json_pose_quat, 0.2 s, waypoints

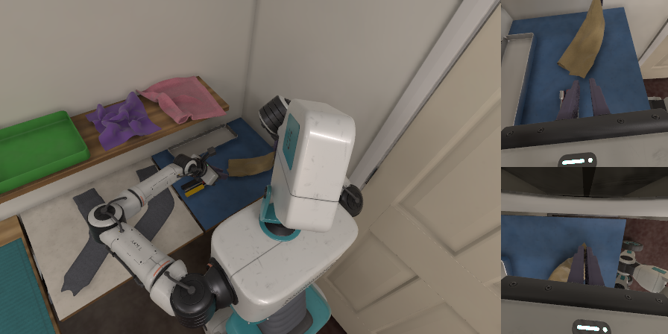R 443 -377 70, 0 -1 -100, -100 7 0, 4. L 478 -118 61, 9 -67 -74, -99 -13 0, 21. Base. Camera -114 309 1020, 45 -44 -77, -58 -80 12
{"right": {"position": [0.443, -0.377, 0.070], "rotation": [0.003, 0.682, -0.731, 0.005], "gripper": 0.004}, "left": {"position": [0.478, -0.118, 0.061], "rotation": [0.237, 0.700, -0.617, 0.270], "gripper": 0.021}, "base": [0.000, 0.000, 0.000]}

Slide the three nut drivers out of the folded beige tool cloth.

{"right": {"position": [0.450, -0.378, 0.055], "rotation": [0.000, 0.680, -0.734, 0.002], "gripper": 0.005}, "left": {"position": [0.479, -0.119, 0.060], "rotation": [0.237, 0.701, -0.617, 0.270]}}
